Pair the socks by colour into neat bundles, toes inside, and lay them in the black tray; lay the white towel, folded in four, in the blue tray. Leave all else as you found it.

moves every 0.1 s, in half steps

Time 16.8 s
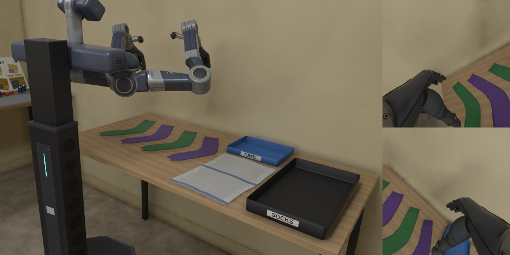C519 R506567678500600500547500588096t515488623i521606624m504606625r487607622l472604602e508563594 L427574716500600500453500412096t515512623i521394624m504394625r487393622l472396602e415572637

hold
hold
hold
hold
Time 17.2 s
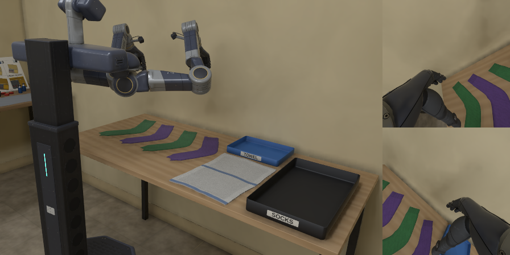C519 R506568679500600500547500588096t515488623i521606624m504606625r487607622l472604602e508563595 L427574716500600500453500412096t515512623i521394624m504394625r487393622l472396602e415572637

hold
hold
L497494504500500498500
L498484508503498494500e501502515
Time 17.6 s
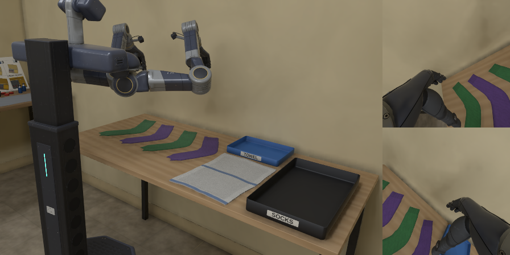C519 R506568679500600500547500588096t515488623i521606624m504606625r487607622l472604602e508563595 L427574717500600500453500412096t515512623i521394624m504394625r487393622l472396602e415572637

L498470512508494489500e500506518
L499458516511494484500e501508529
L499444518514494480500e501510539
L498436520517492477500e499512547
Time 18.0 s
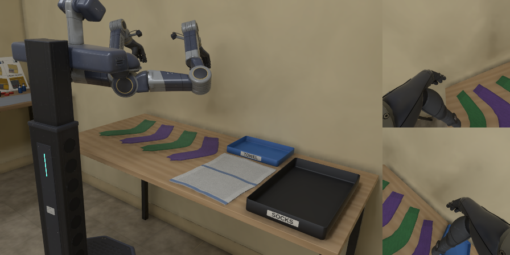C519 R506568679500600500547500588096t515488623i521606624m504606625r487607622l472604602e508563595 L428563721513599510458514410096t515512623i521394624m504394625r487393622l472396602e415574643

L500424520519492473500e496510550
L501416515522494472500e494510554
L503412507524498472500e492512562
L504412499525500474500e486516573
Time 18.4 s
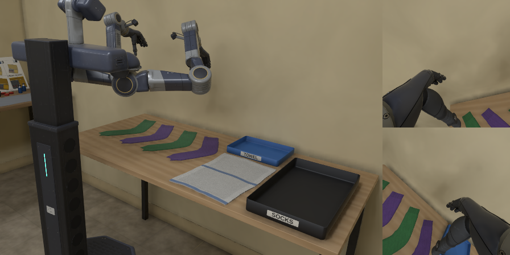C519 R506568679500600500547500588096t515488623i521606624m504606625r487607622l472604602e508563594 L430545724532591527466537413096t515512623i521394624m504394625r487393622l472396602e414576655

L508412491527504477500e481512578
L516420481526508481500e477512575
L525438468525512485500e471516576
L533454457522516490500e464516579
